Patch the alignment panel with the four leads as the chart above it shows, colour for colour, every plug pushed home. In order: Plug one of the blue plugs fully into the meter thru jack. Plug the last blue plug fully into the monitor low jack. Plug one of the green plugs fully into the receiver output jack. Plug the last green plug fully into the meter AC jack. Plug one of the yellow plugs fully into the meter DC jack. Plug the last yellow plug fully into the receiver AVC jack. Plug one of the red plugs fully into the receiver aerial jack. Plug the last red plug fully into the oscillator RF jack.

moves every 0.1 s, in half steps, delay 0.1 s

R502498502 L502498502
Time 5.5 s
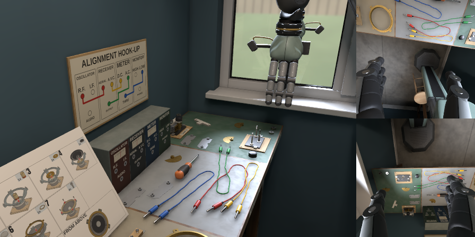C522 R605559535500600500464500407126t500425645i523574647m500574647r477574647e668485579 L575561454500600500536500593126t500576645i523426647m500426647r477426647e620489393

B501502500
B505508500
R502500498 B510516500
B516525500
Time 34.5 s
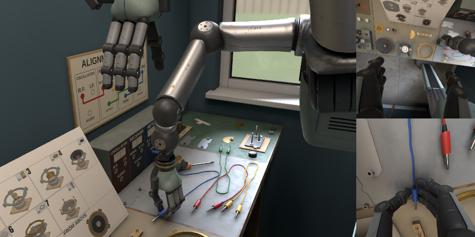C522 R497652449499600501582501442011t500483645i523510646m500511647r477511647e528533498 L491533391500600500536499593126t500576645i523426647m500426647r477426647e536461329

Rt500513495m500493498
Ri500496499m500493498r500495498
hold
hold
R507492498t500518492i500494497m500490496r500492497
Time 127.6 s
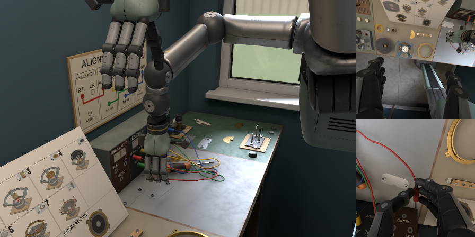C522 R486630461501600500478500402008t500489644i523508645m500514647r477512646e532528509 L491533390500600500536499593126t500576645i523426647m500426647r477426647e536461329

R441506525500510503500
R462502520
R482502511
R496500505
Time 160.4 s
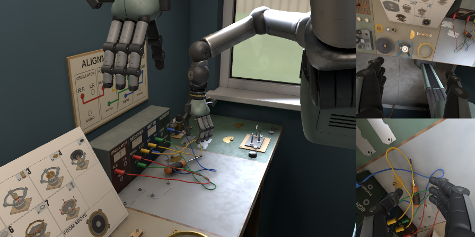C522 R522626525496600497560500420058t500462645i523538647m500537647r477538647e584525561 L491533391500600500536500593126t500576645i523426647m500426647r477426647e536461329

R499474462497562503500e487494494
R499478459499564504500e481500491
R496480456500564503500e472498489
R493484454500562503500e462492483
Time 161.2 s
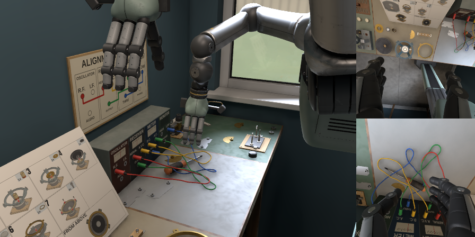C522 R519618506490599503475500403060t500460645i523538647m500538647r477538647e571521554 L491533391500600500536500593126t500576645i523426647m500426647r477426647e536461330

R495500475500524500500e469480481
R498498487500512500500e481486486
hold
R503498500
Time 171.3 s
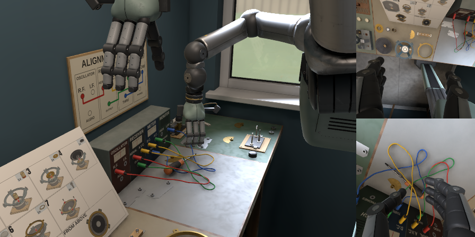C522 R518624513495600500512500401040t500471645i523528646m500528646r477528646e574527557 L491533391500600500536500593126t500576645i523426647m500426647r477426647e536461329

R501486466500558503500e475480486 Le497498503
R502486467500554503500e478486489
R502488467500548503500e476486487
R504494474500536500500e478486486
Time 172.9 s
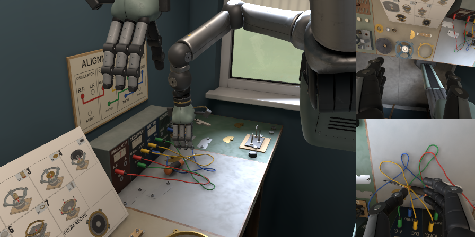C522 R513624507514599506473509404031t500475645i523524646m500524646r477524646e556519544 L491533391500600500536500593126t500576645i523426647m500426647r477426647e536461329

R478524513512478465500t500506498i500497499m500497499r500497499e417514401
R484528510512480468500t500501500i500499500m500499500r500498500e425522397
R488530508508486478500t500503499i500499500m500499500r500499500e443520410
R489528509505492488500t500506499i500497500m500497500r500497500e466518441
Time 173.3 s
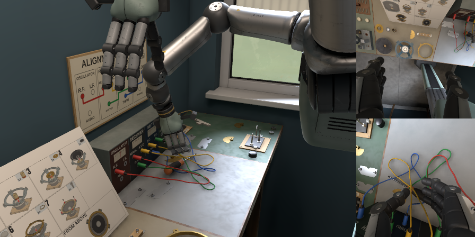C522 R509631509536592517492521403026t500479644i523521646m500521646r477522646e539520524 L491533391500600500536500593126t500576645i523426647m500426647r477426647e536461329

R487530515t500499500i500501500m500501500r500501500
R486534522t500497501i500500501m500500501r500500501
R484528521t500496501
R485522514
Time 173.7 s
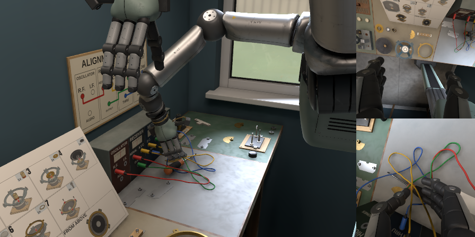C522 R505637513539590519495523403025t500479644i523521647m500521647r477522647e534525515 L491533391500600500536499593126t500576645i523426647m500426647r477426647e537461329

R491516508
R497516503
R502512501
R504510501
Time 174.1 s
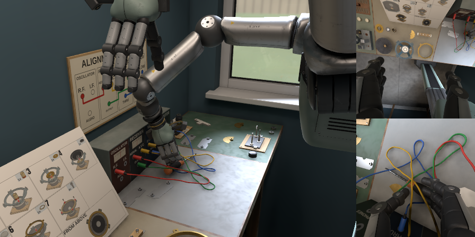C522 R503642514539590519495522403026t500478645i523521647m500521647r477521647e533530512 L491533390500600500536499593126t500576645i523426647m500426647r477426647e537461329

hold
Rr500501500
hold
Rr500502501
Rr500503501
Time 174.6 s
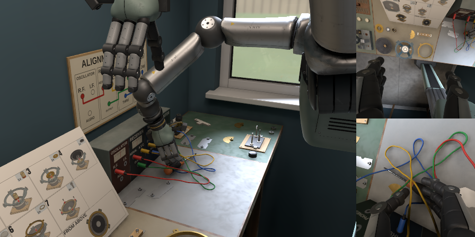C522 R503642514538590519495522403026t500477645i523521647m500521647r477519646e533530512 L491533390500600500536499593126t500576645i523426647m500426647r477426647e536461329

hold
Rr500504501
R507500501
R508500499
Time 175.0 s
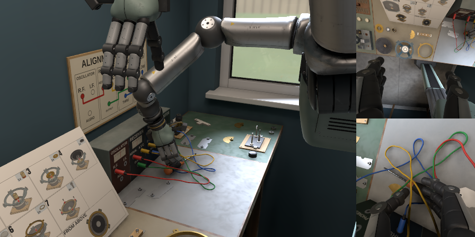C522 R503642514538590519495522403026t500477645i523521647m500521647r477520646e533530512 L491533390500600500536499593126t500576645i523426647m500426647r477426647e536461329

R512500495r500504502
R515500492r500504502
R518500492
R518500492r500505502
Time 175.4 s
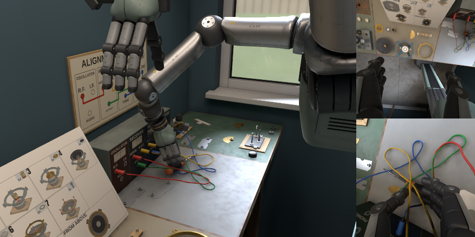C522 R505642513538590519495522403026t500477645i523521647m500521647r477519646e534530513 L491533391500600500536499593126t500576645i523426647m500426647r477426647e536461329

R519502490
R519502490r500506502
R519502490r500508502
R521504489r500509502
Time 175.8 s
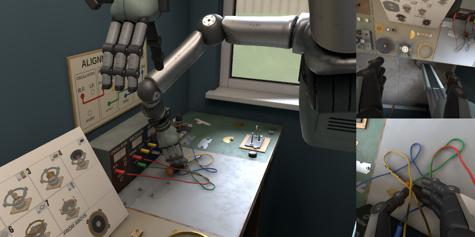C522 R507642511538590519495523403026t500477645i523521647m500521647r477517646e534529515 L491533391500600500536499593126t500576645i523426647m500426647r477426647e536461329

R519504490r500510502
R515504492
R512504495r500509502
R508502497r500498500
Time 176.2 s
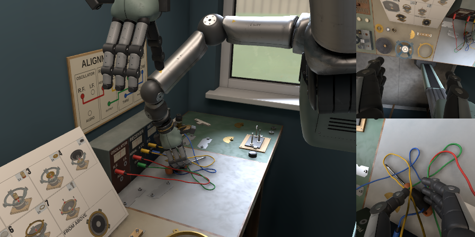C522 R511643509538590519495523403026t500477645i523521647m500521647r477527648e535529517 L491533391500600500536499593126t500576645i523426647m500426647r477426647e536461329

R507500498r500495499
hold
Rr500497499
hold
hold
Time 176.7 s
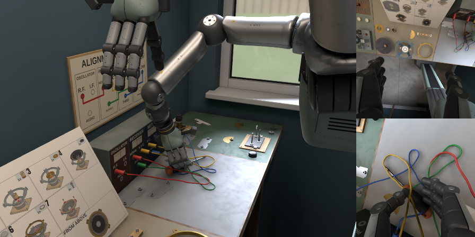C522 R511643509539590519495523403026t500477645i523521647m500521647r477522647e535529517 L491533391500600500536499593126t500576645i523426647m500426647r477426647e536461329

hold
hold
R503498503
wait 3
R504490501t500496500i500504499m500504499r500503500
R506480500t500493500i500507499m500507499r500506500
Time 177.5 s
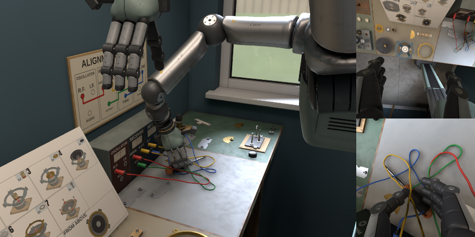C522 R511643509539590519495523403026t500477645i523521647m500521647r477522647e535529517 L491533391500600500536499593126t500576645i523426647m500426647r477426647e536461329

R508468497500502503500t500491500i500510500m500510500r500509500
R512462495498504506500i500507500m500507500
R511464499496506510500
R511474499495508514500
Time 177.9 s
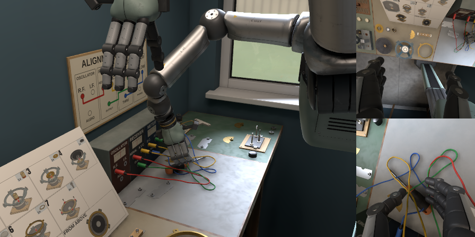C522 R512636508536592517492522403043t500469645i523530647m500530647r477530647e539523523 L491533390500600500536499593126t500576645i523426647m500426647r477426647e536461329

R511478499494510516500
R510480498494510516500t500499500
R507482498494510516500
R508482497494510516500
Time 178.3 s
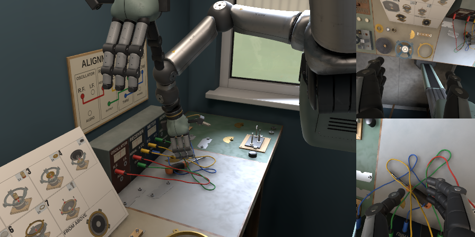C522 R514632508527595512484517403045t500468645i523531646m500531646r477531647e544519531 L491533391500600500536499593126t500576645i523426647m500426647r477426647e536461329

R510484495494510516500
R510484495497510516500
R510484495497510516500
R509484492497510516500
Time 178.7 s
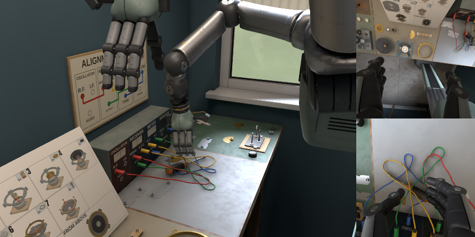C522 R515629507515599507474511404046t500468645i523531646m500531646r477531647e554516541 L491533391500600500536499593126t500576645i523426647m500426647r477426647e536461329

R509484492497510516500
R509484492497510516500
R511482491498510517500
R512482489498508517500
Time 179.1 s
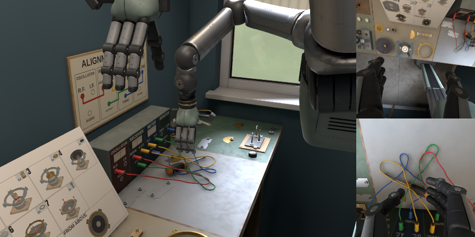C522 R516625505503600504466505406046t500468645i523531646m500531646r477531647e561515547 L491533391500600500536499593126t500576645i523426647m500426647r477426647e536461329

R511484488498506514500
R508488491499506510500
R505492497
hold
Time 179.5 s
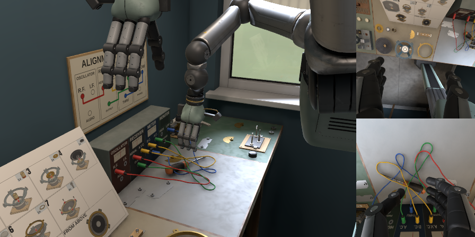C522 R518622503494600503461501408046t500468645i523531646m500531646r477531647e565514549 L491533391500600500536499593126t500576645i523426647m500426647r477426647e536461329

hold
hold
hold
R499502502500494500500t500501500i500499500m500499500r500498500
